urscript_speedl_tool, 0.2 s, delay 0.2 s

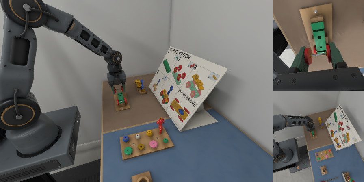R -131 356 614, 0 100 -1, 97 0 26, 49. Base. Camera 441, -4 52 85, 100 7 0

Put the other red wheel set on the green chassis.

speedl(in_tool([0.026, 0.002, 0.019, 0.00, 0.01, 0.01]), a=5)
rq_move(148)
set_base([0.000, 0.000, 0.00])
